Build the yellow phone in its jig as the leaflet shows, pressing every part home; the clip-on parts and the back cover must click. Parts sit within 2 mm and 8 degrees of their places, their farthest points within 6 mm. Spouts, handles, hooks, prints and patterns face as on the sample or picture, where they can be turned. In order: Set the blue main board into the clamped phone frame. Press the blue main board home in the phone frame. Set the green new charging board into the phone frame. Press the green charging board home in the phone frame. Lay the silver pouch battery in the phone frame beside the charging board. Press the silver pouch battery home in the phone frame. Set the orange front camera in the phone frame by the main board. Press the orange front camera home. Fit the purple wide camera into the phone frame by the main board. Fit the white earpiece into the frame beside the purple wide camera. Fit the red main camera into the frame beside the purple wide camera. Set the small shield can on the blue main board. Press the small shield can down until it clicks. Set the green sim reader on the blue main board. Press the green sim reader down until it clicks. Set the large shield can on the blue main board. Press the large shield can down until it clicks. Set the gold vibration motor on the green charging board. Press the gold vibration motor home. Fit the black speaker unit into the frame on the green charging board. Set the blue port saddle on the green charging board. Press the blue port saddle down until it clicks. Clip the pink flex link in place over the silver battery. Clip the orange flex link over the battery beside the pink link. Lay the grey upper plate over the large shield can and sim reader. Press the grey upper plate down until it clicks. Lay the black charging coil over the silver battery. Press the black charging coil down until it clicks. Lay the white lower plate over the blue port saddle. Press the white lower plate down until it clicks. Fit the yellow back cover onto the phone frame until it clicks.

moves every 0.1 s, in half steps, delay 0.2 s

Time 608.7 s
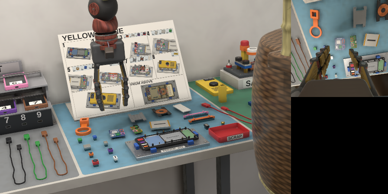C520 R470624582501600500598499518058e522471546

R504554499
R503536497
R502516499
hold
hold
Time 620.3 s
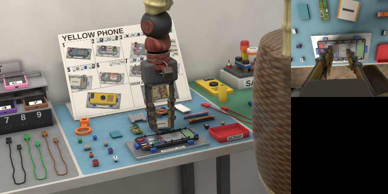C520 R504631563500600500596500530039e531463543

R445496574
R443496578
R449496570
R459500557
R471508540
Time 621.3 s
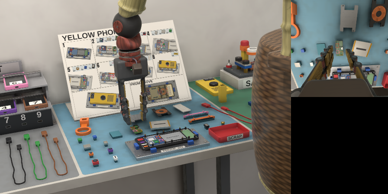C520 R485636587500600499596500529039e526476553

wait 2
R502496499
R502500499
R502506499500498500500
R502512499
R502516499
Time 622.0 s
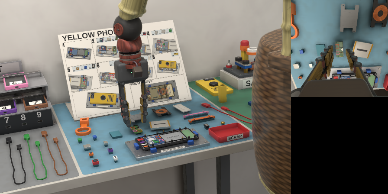C520 R485637587500600500596500529039e526477553

R502518499
R504516499
R504508499
hold
hold
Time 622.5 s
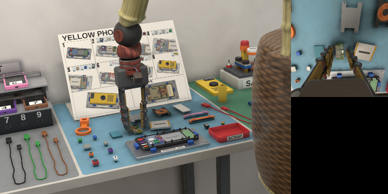C520 R485641587500600500595500530039e525481554

hold
R502496499501500502484
hold
hold
hold
hold
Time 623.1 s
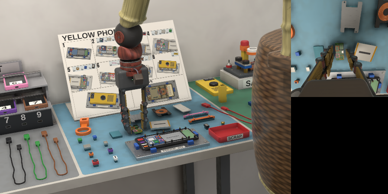C520 R485642587500600500595500530039e525481554

hold
hold
hold
hold
R503498500500500500497
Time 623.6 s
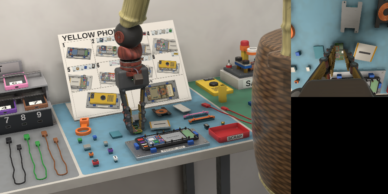C520 R485642587500600500595500530025e525481554

R503498500500500500497
R502498499500500500497
R503498497500500500497
R503498497500500500497
R504498499500500500497
R503498500500500500497
R503498500500500500497
hold
R502498499500500500497
R502498499500500500497
hold
R504496499
R504484499
R503470500
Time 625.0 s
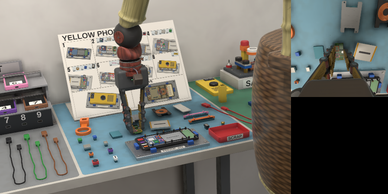C520 R485642587500600500595500530025e525481554

R502454499
R507448496
R518454490
R532468482
R551484471
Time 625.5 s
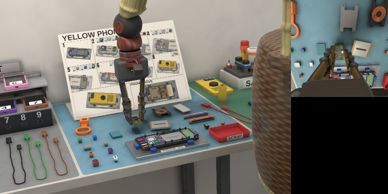C520 R486632586500600501595500530025e527473552

R565490462
R581496454
R590496446
R596496444500500500500
R593496447
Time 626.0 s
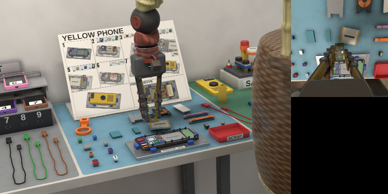C520 R503631577500600501595500530025e533465550

R583498453500500500500
R566500461
R548506471
R533512480
R520518489
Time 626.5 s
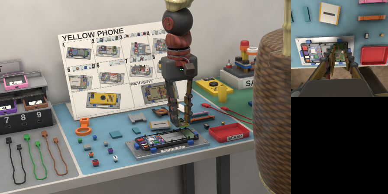C520 R521631566499600501595500530025e540461548

R507516496
R504510499
hold
hold
hold
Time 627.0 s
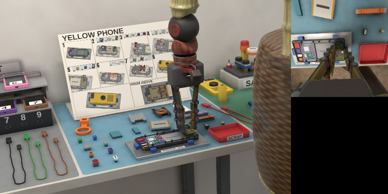C520 R523635565500600501595500530025e539464549

R503500500501500502500
R503502500
R503504500
R502504499
R502504499
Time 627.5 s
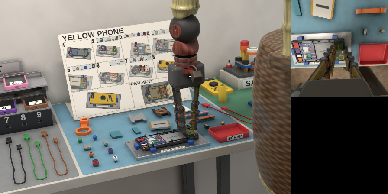C520 R523636565499600501595500530025e539465549

R502504499
R503504500
R502508499
hold
hold
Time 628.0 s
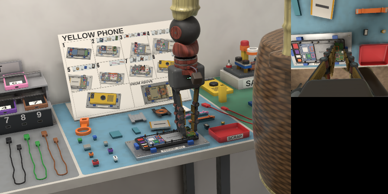C520 R523637565499600501595500530025e539465550

R504500499
R504496499
hold
hold
hold
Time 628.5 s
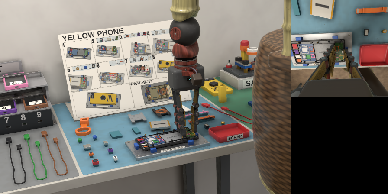C520 R523637565499600501595500530025e539466550

hold
R503496500500500500510
R503496500500500500505
hold
hold
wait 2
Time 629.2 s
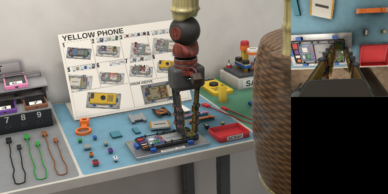C520 R523637565499600501595500530036e539466550

hold
hold
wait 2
R503490497
R504484499
R510484502
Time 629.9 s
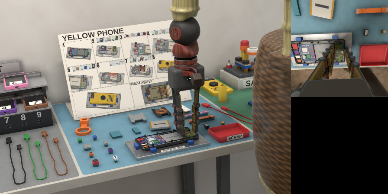C520 R523637565499600501595500530030e539466550

R517488504
R524494507499500498500
R524498507
R519502505
R513506503
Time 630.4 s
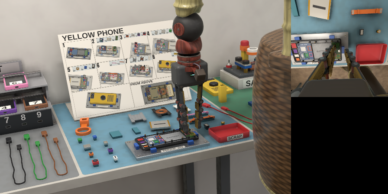C520 R527635566500600501595500530030e541464551

R507512499
R504516499
R503516497
R504518499
R504516499
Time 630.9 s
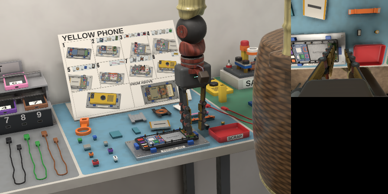C520 R528637566500600501595500530030e542465552

R504514499
R504506499
R506500498
R506498498
hold
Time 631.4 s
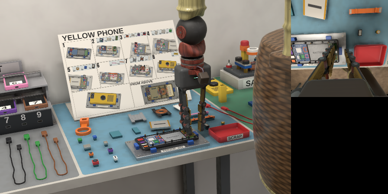C520 R528637566499600501595501530030e541466553

hold
R503500497
hold
R503494497500500500540
R503484497500500500540
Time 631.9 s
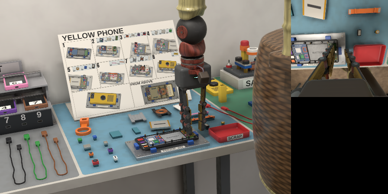C520 R528637566500600501595500530030e541465552

R501472502500500500540
R497462505500502500540
R490468513500504500540
R478480523500506500538
R463492541499510498500
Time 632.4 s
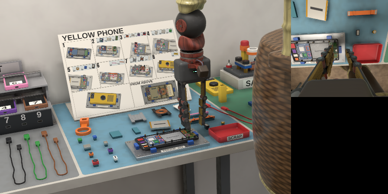C520 R527631567500600501596500529045e543460551

R448496556500514500500
R438498566500518500500
R432496572501518502500
R435496569501518502500
R445496559501516502500
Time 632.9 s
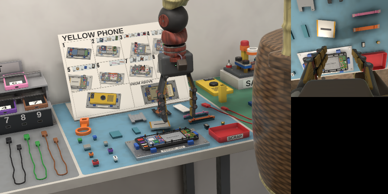C520 R514631581500600500599500517075e540464554

R460504543500512500500
R473516530500508500500
R486524517
R495524507
R501516502
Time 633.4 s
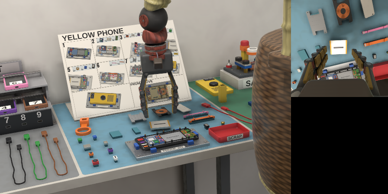C520 R504634592501600500600499507075e536471558

hold
hold
hold
hold
R502504499
